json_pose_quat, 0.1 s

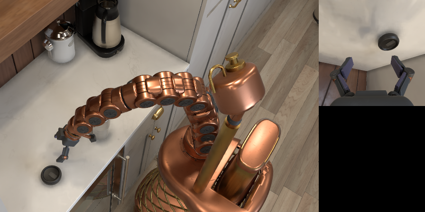R 489 427 107, 34 33 -88, -71 71 -1, 96. Camera -116 947 1566, 22 -53 -82, -83 -54 12
{"arm": {"position": [0.489, 0.427, 0.107], "rotation": [0.230, -0.371, 0.895, 0.092], "gripper": 0.096}}

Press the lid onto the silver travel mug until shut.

{"arm": {"position": [0.472, 0.469, 0.085], "rotation": [0.222, -0.394, 0.886, 0.099]}}
